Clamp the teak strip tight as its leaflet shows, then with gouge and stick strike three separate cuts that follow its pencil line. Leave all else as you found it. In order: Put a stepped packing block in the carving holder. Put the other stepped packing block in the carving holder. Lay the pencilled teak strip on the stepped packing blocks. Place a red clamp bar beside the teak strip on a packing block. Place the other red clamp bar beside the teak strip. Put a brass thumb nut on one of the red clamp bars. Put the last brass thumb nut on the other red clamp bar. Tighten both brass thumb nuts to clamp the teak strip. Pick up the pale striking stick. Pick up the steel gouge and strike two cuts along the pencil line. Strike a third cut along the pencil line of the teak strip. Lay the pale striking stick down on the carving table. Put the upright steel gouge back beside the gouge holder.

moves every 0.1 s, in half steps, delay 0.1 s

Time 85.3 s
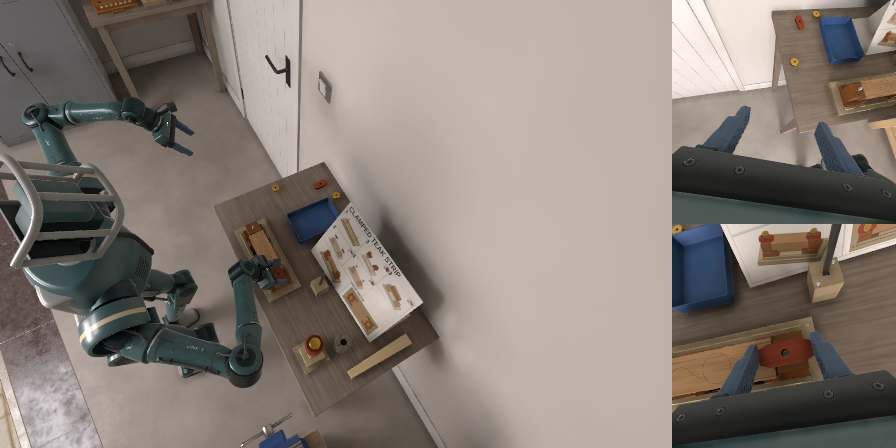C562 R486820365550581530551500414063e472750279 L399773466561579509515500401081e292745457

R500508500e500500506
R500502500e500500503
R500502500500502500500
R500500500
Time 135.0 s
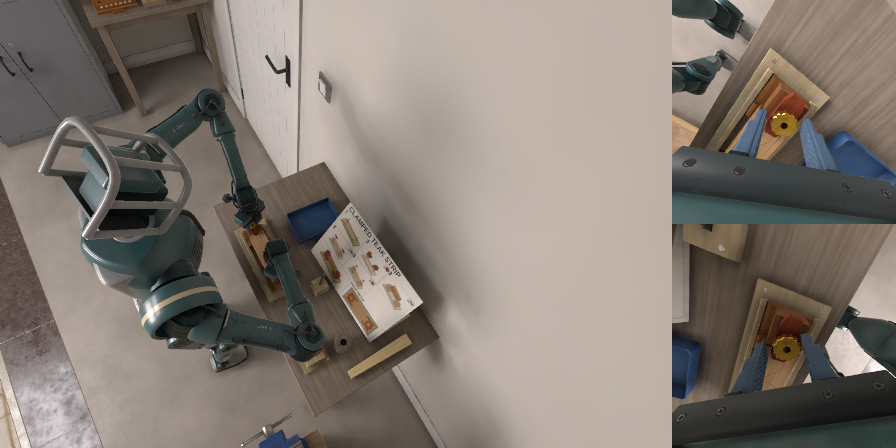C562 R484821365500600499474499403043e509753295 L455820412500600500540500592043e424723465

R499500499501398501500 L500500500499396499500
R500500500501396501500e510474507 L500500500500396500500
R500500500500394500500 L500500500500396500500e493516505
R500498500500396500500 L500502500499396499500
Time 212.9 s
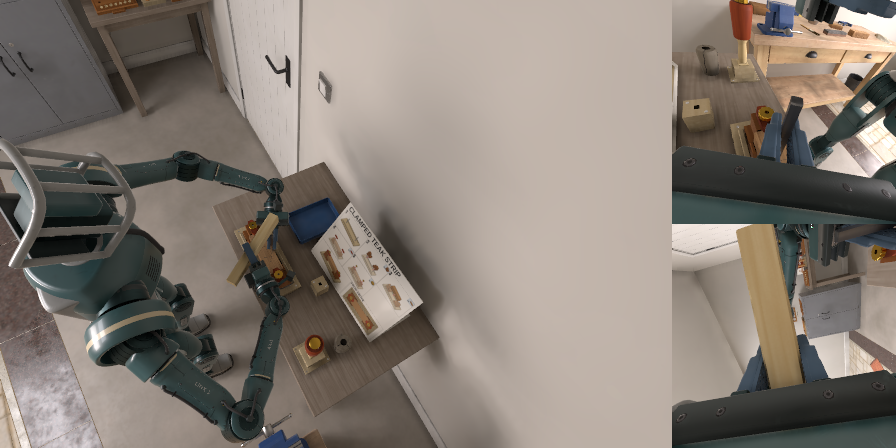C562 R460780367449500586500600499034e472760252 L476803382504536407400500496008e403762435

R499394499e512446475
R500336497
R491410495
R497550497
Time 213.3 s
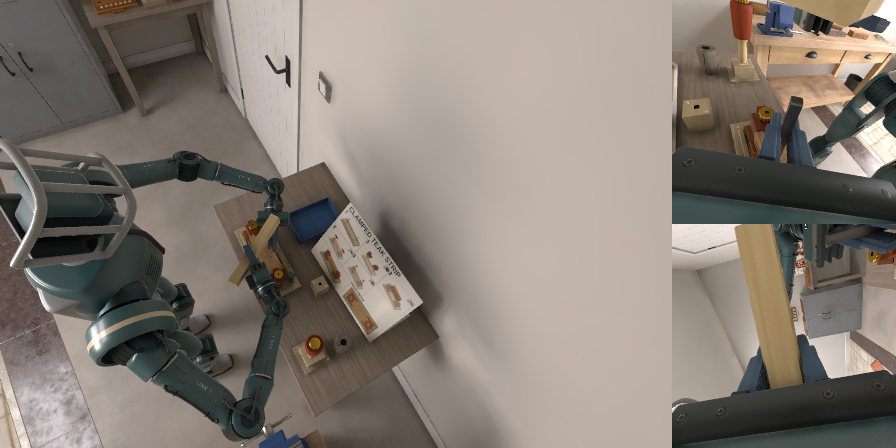C562 R459767367449500586500600500033e474750247 L476803382504536407400500496008e403763435

R503678500
R500632500
R497432500
R499336499e523406464
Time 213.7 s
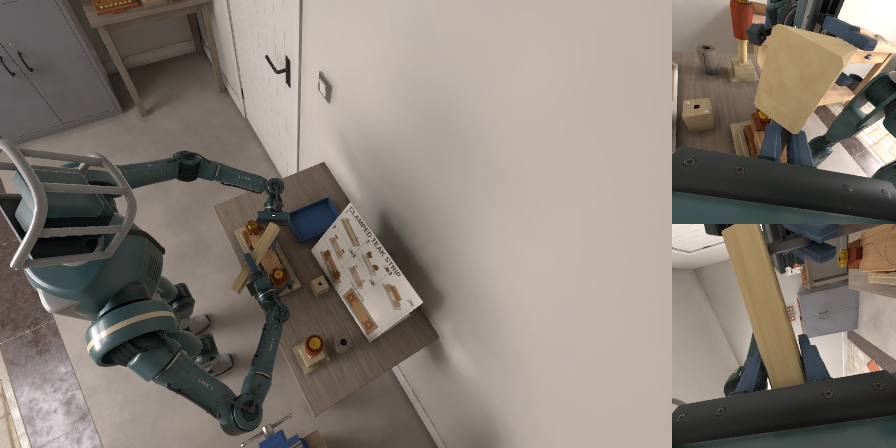C562 R459787367449498586500600503035e472758250 L477803382504536407400499496008e403763435

R491388495
R494520495
R503656500
R501656501
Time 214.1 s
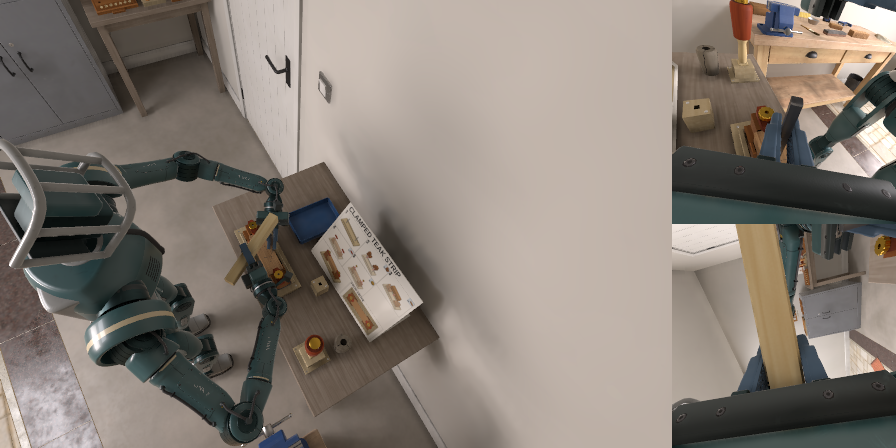C562 R458776366449500586500600500033e472757250 L476803382504536407400500496008e403763435

R497470500
R499346499
R494372497
R493490496
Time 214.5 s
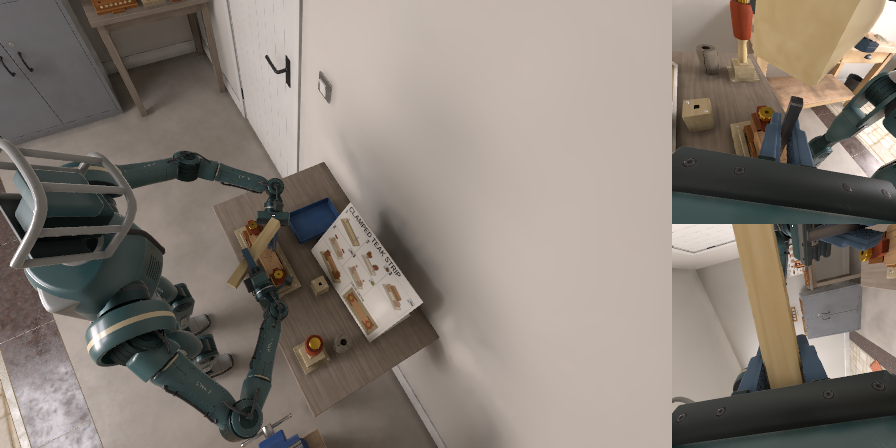C562 R458768366449499586500600501033e473751246 L476803382504536407400500496008e403763434

R501632499e491554524
R503678500e484578537
R500516500e499506504
R499356499e517420467
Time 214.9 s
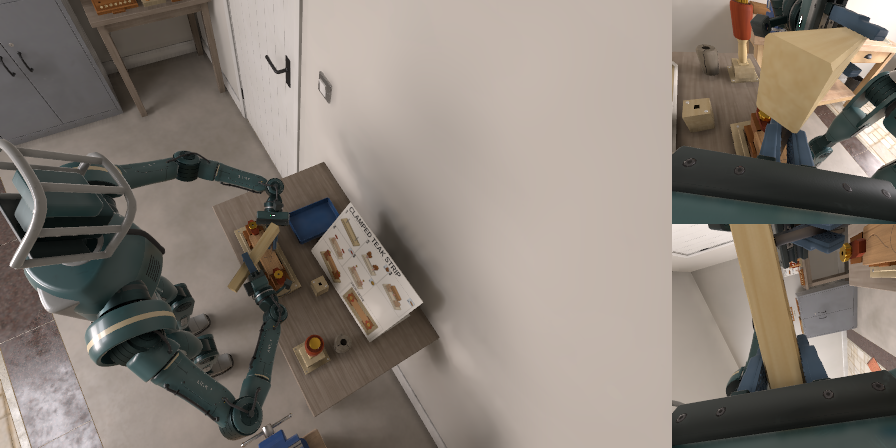C562 R457789366448497586500600503036e471759250 L477803382504535407400499496008e403762434

R494354497e516422468
R491458495
R501606499
R503692500
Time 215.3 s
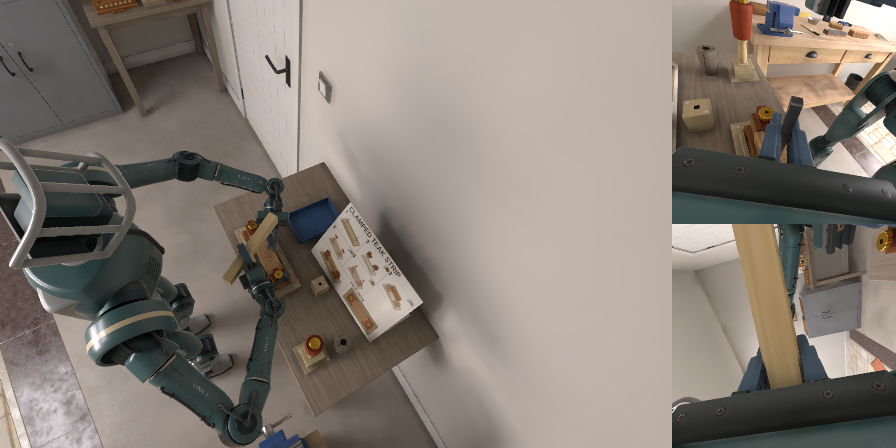C562 R457771366449500586500600500033e472754247 L476803382504536407400500496008e403763435

R499560499
R500368500
R500342500
R496424499
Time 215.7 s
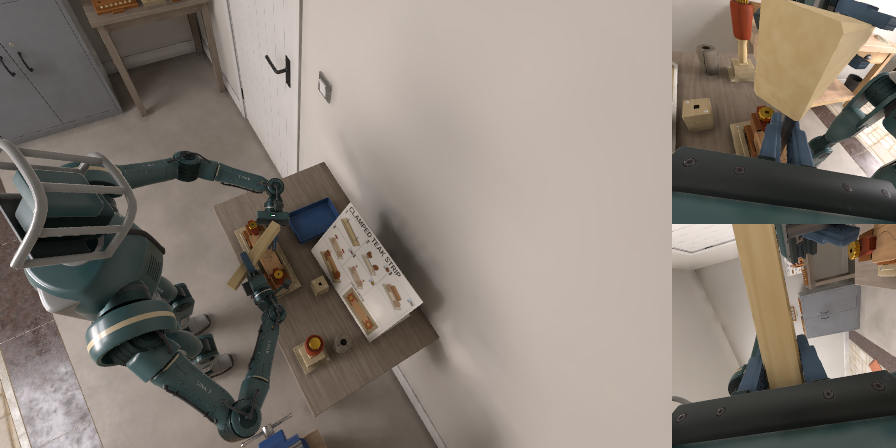C562 R457770366449499586500600501033e473751246 L476803382504536407400500496008e403763434

hold
hold
hold
hold
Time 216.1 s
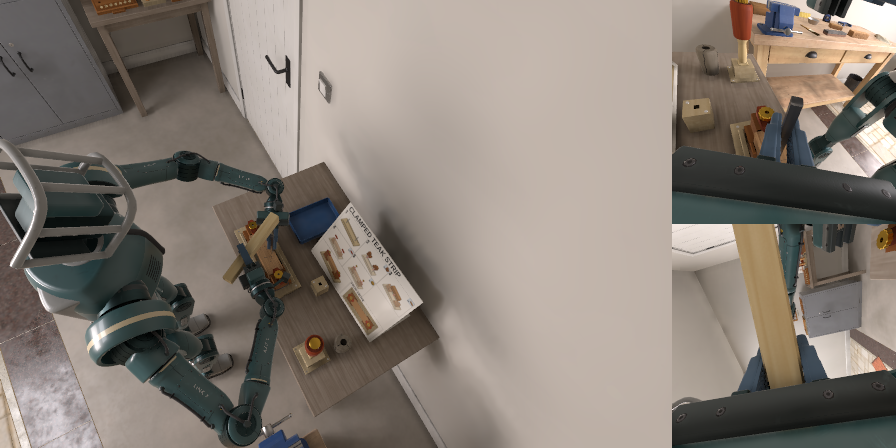C562 R456766365449500586499600499033e473750245 L476803382504536407400500496008e403763434

R500492500 L499500499
R500484500 L497492500500498500500
R500474500e504482496 L495476506500496500500
R499464499 L489464515500494500500
R499458499 L476460529500486500500e448482553
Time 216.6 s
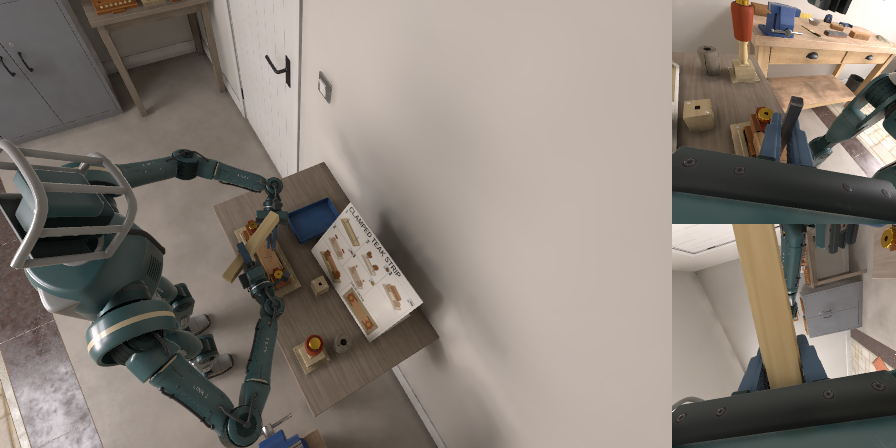C562 R456762365449500586499600499033e473747245 L476799382505536407400500494008e399761439

R500460500 L462458544499478499500e421482568
R499468501 L449460561499470499500e395482572
R499478501 L440464570497466500500
R500488500 L447470560497472500500
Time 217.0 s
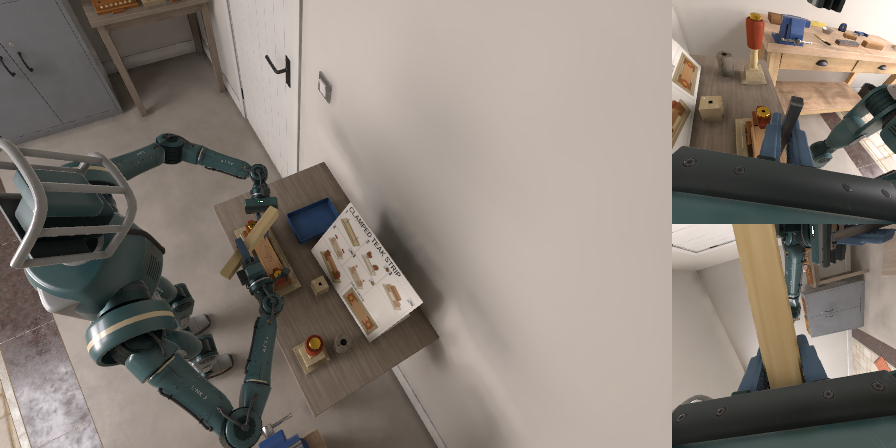C562 R456755365449500586499600499033e474744244 L467791393523536410403500475008e378757453

L459478544499480499500
L468480538499482499500
L469482539499482501500
L468482541500482500500
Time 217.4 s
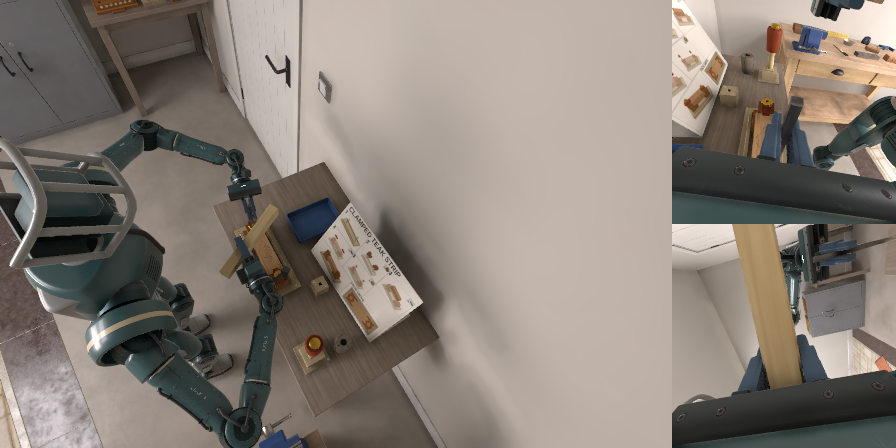C562 R457754365449500586499600499033e474744244 L458786404538535414409500459008e362753459

L466482540500482500500
L466482540500480500500
L466482540499480499500
L466484540499482499500
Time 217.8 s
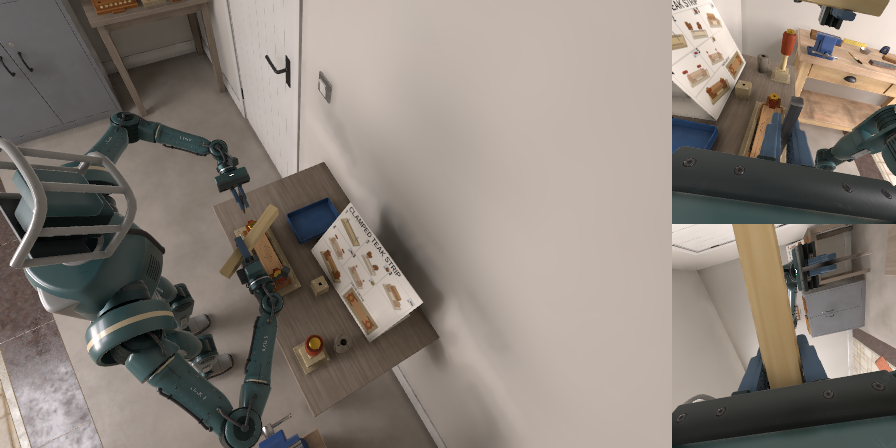C562 R457754365449500586499600500033e474744244 L450782413551535421416500446008e347748461

L468482541500482500500
L468482541500482500500
L465482541499482499500
L459478550499478499500
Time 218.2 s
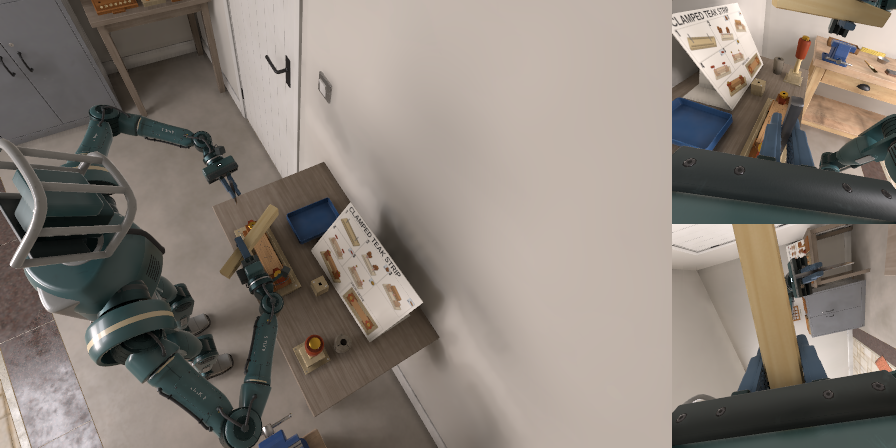C562 R457754365449500586499600499033e474744244 L443778421561535429424500435008e334742460

L455476554500476500500
L462480544500480500500
L477488528499486499500
R500500500 L489494515
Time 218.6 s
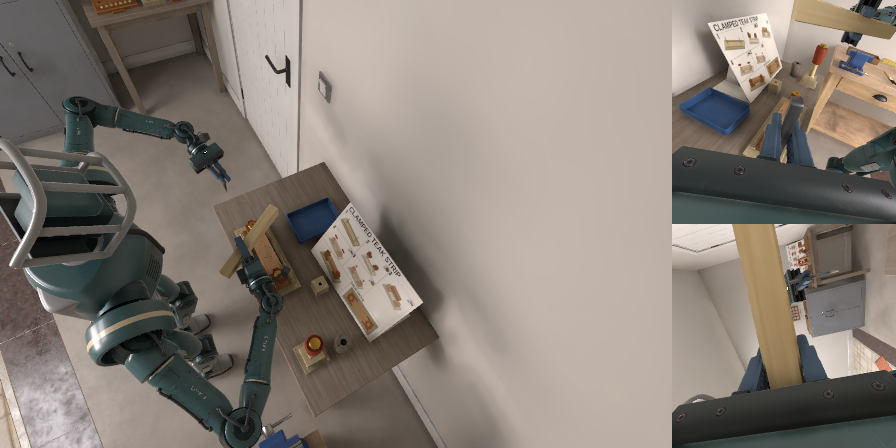C562 R456754365449500586499600500033e474744244 L434773431572534439435500424008e323733457

hold
hold
hold
B505500500
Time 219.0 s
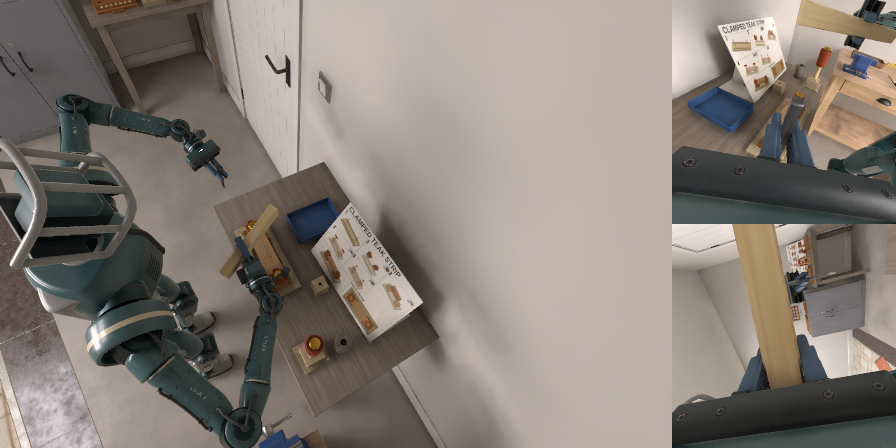C562 R456754365449500586499600499033e474744244 L433773433573534441437500423008e322732457

B517500500
B532499499
B544499498
B549499498
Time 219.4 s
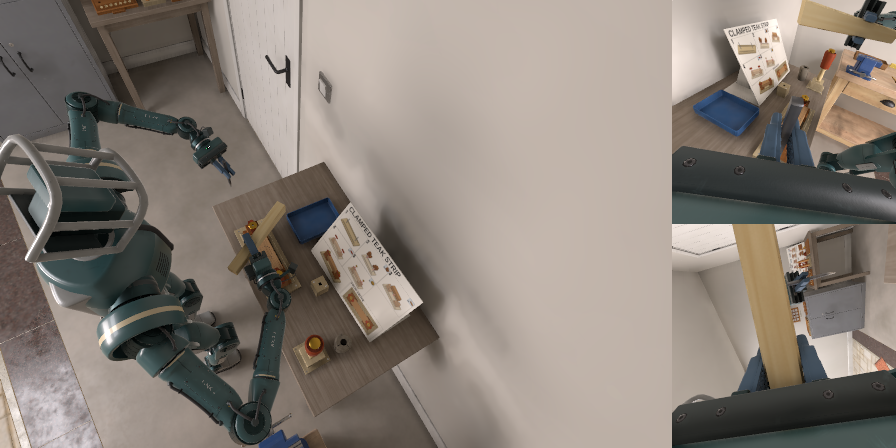C562 R467754371450500586499600499033e484744250 L444773438573534440437501423008e333732463

B546499499
B535499500
B518500500
hold
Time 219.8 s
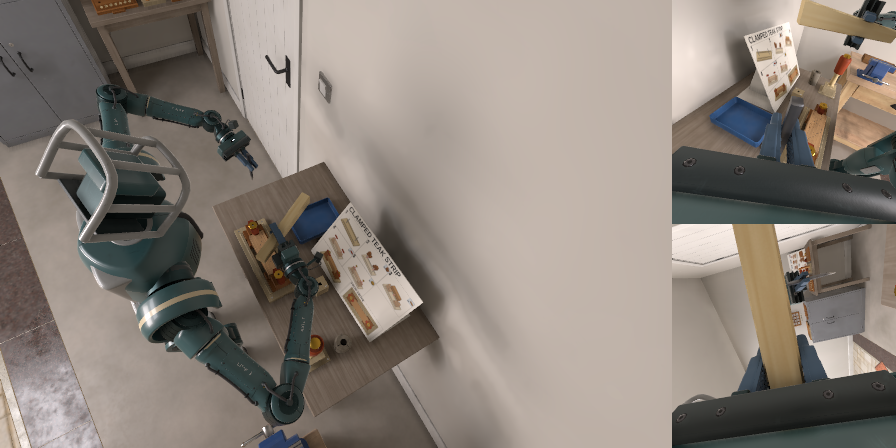C562 R482754379449500586499600499033e498744257 L459773446572534440436500423008e347733471

hold
hold
hold
hold
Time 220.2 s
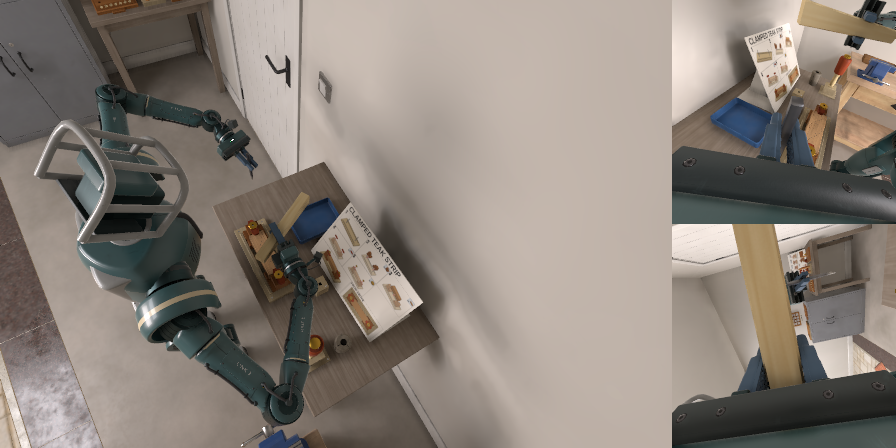C562 R480754378450500586499600499033e497744257 L457773446573534440436500423008e346732471

L500500500
hold
hold
hold
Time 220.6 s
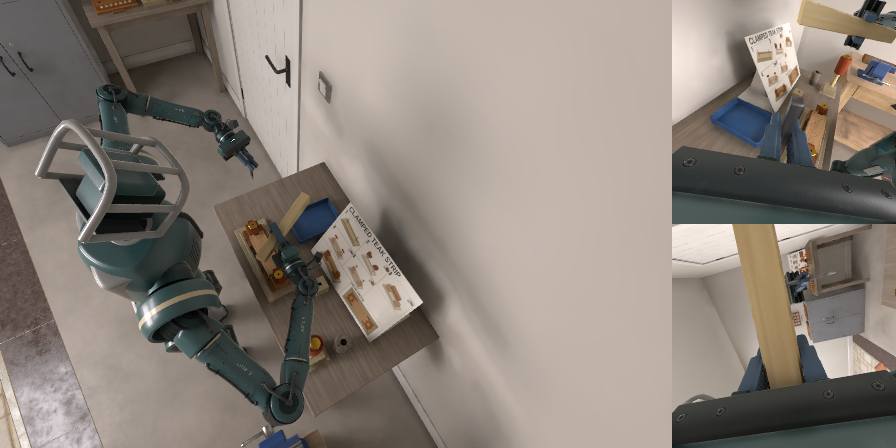C562 R480754379450500586499600499033e497744257 L458773446573534440436500423008e347733471

R505496494497502497500
R515494487494502492500
R529492475490504488500
R542494463485506484500
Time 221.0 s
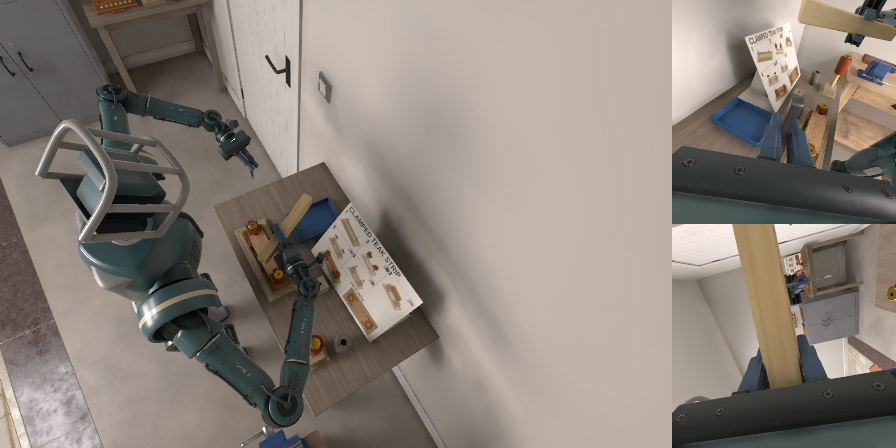C562 R484753376451507587504600495033e496740254 L458773446573534440436500423008e347733471

R556498448479508478500
R568502438476510476500
R574504434478510474500
R575504436478510474500
